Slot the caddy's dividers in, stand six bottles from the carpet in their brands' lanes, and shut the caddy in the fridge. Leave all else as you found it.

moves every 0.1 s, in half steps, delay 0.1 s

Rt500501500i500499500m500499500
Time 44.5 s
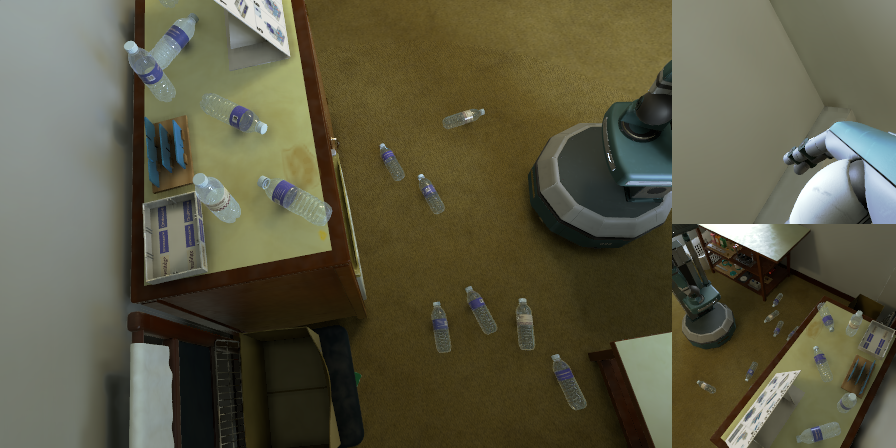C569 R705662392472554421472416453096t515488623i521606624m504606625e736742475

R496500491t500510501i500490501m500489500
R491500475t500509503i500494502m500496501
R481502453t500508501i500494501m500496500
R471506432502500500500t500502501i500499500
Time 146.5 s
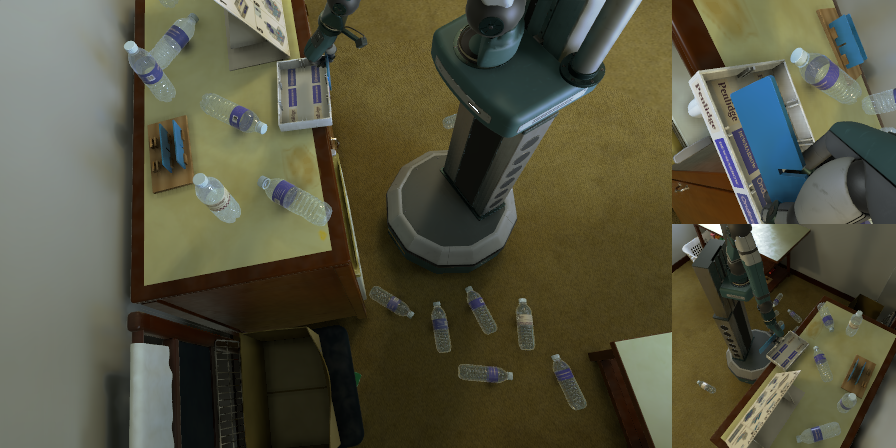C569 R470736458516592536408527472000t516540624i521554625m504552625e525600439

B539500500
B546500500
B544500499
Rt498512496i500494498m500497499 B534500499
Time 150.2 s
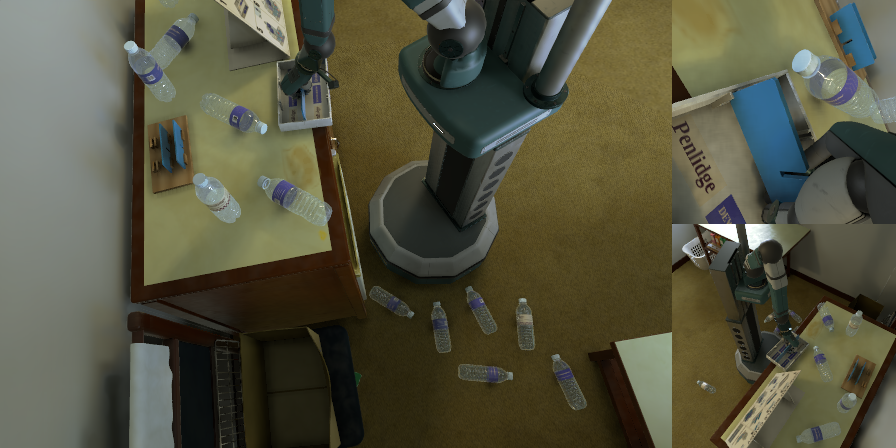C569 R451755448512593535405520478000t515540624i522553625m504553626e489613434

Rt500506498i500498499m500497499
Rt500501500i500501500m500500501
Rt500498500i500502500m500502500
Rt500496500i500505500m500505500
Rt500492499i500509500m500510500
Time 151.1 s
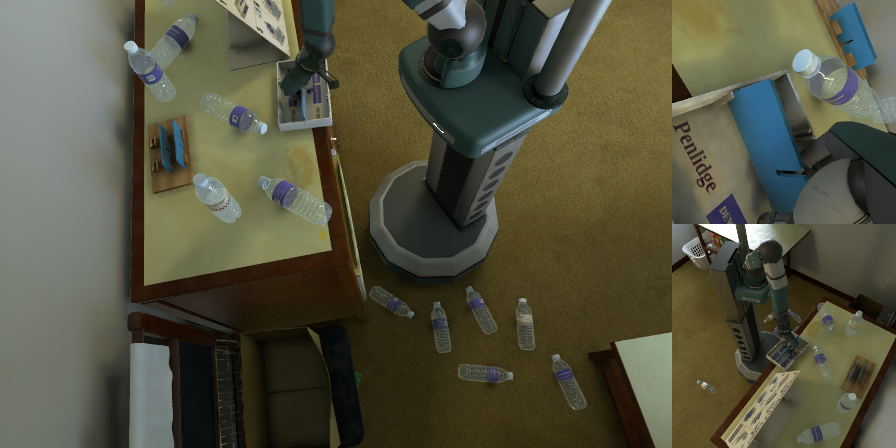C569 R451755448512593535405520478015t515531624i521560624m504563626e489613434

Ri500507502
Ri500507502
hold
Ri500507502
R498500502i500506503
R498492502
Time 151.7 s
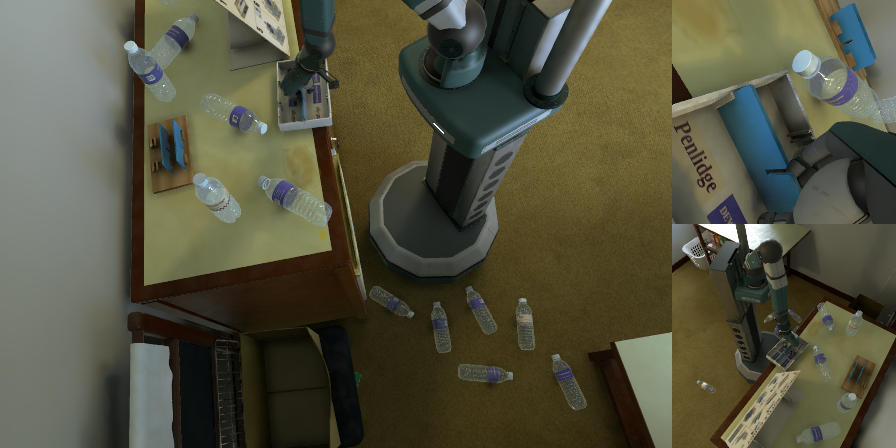C569 R451755448512593535405520478015t515532624i521562624m504562625e489613434

R498484502i501506502
R500474502i501501500
R500470500i500496499
R500476500i500494499
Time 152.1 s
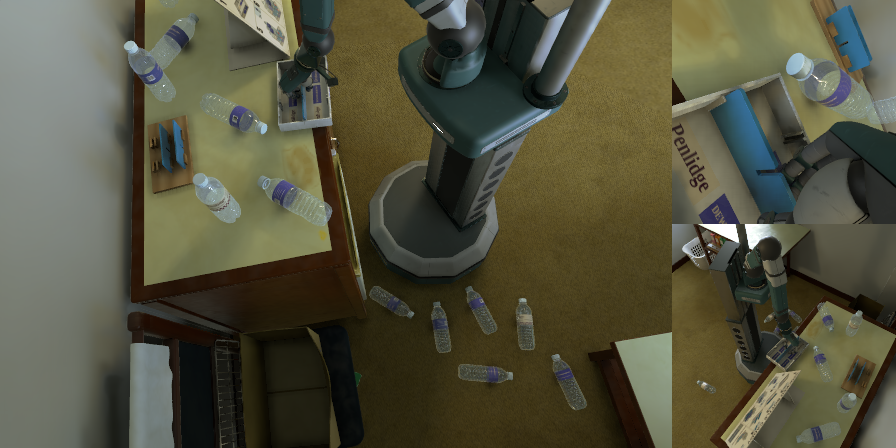C569 R451750448512593535405520478018t515532624i521567627m504562625e493609433

R498486500
R500494500
hold
hold
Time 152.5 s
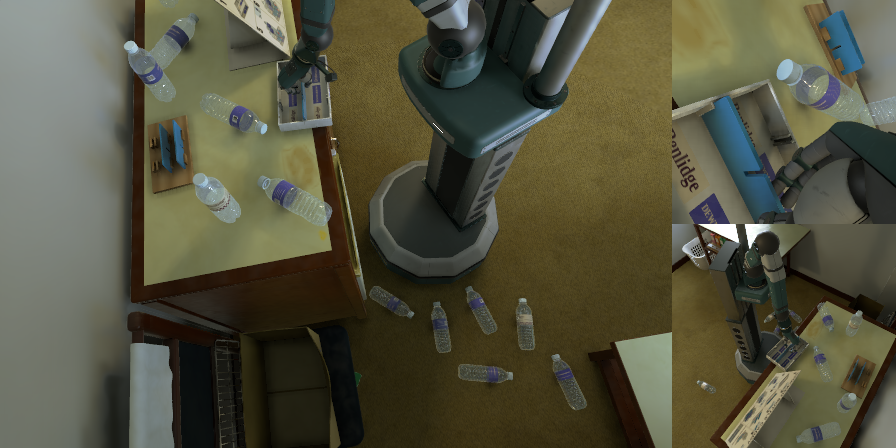C569 R451748448512593535405520478015t515532624i521562626m504562625e495607432

hold
Rt500504500i500493499m500495500
hold
Rt500504500
Rt500504500i500499500m500495500
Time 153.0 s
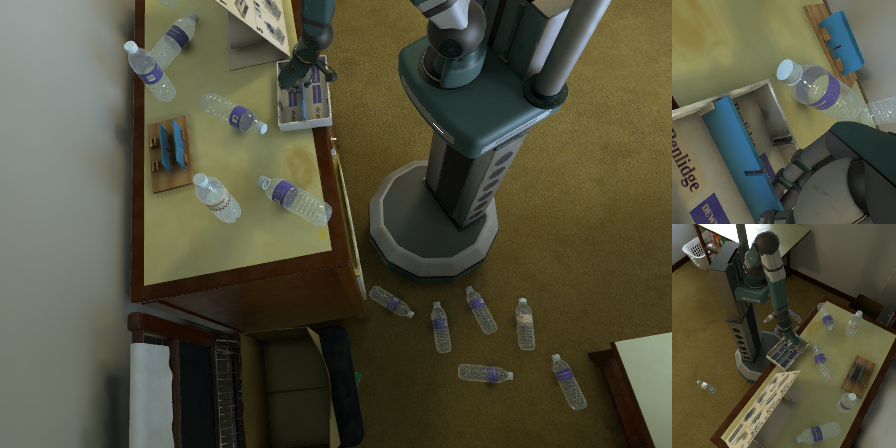C569 R451748448512593535405520478007t515535624i521557625m504558625e495607432

Rt500504500i500501500m500495500
Rt500505500m500495500
Rt500501500i500499500m500498500
Rt500504498i499495498m500500499
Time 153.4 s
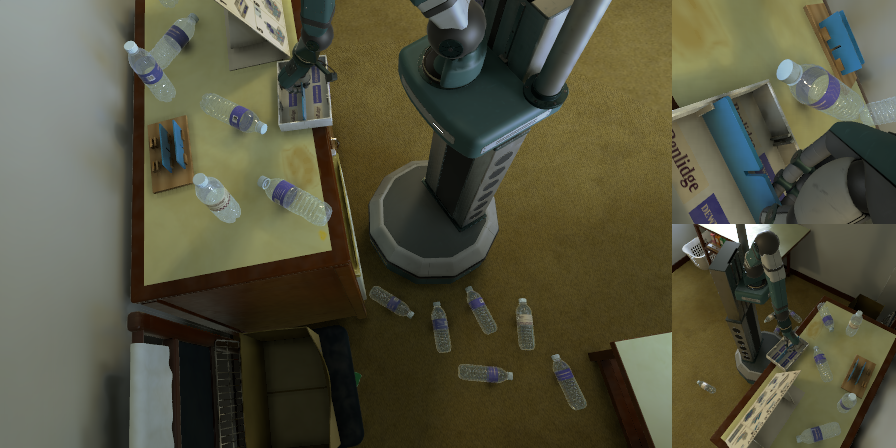C569 R451748448512593535405520478002t516538625i521558625m504553625e495607432

Rt500508497i499492498m500499499
Rt501511496i499492497m500498498
hold
Ri500492497m500497499
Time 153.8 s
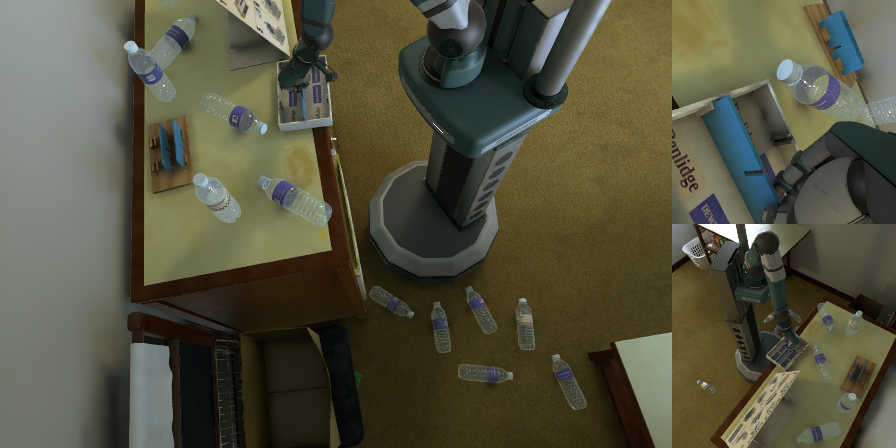C569 R451748448512593535405520478000t516539624i521556625m504553624e495607432

hold
hold
R500502502
R500506502
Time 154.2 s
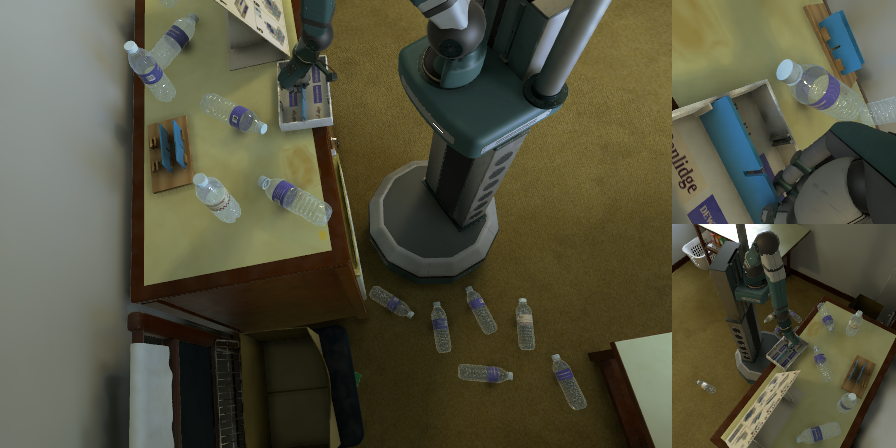C569 R451748448512593535405520478000t516539624i521555625m504553625e495607432

R500506500
R500508500
hold
hold
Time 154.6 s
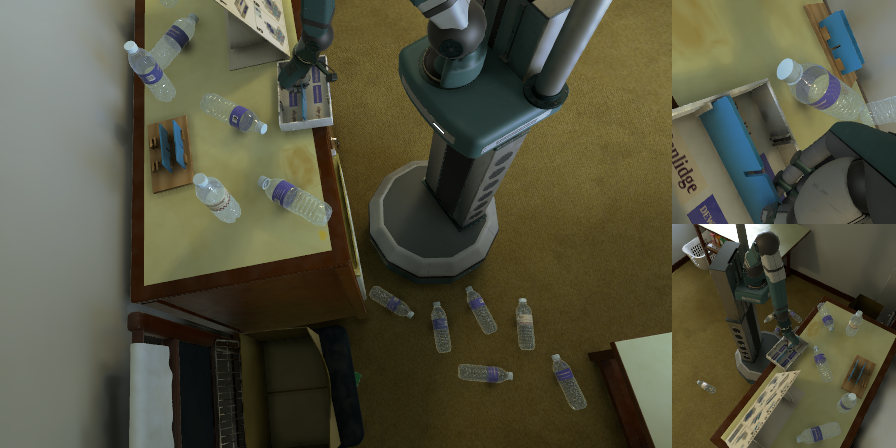C569 R451748448512593535405520478000t516539624i521554625m504552624e494608433

hold
Rt500506498i500497499m500499499
Rt500501500i500499500m500500501
Rt500498500i500502500m500502500
Rt500496500i500504500m500505500
Ri500504500
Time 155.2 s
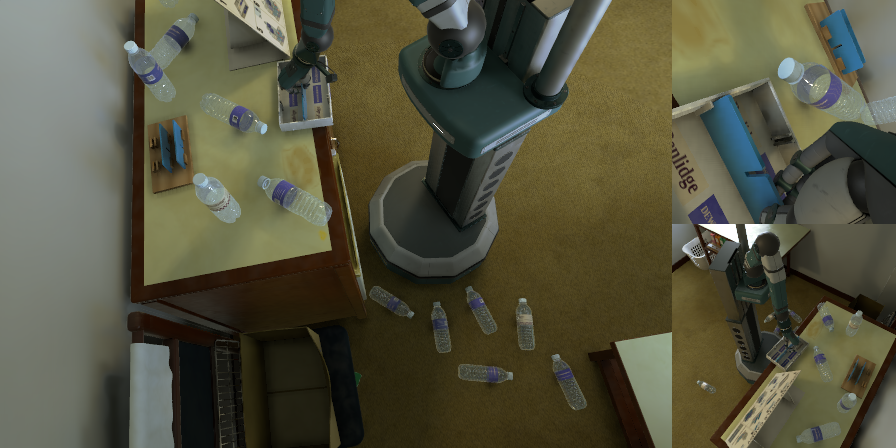C569 R451749448512593535405520478004t515536624i521556625m504554624e494608433

hold
Rm500504501
Rt500499500i500501500
Rm500503501
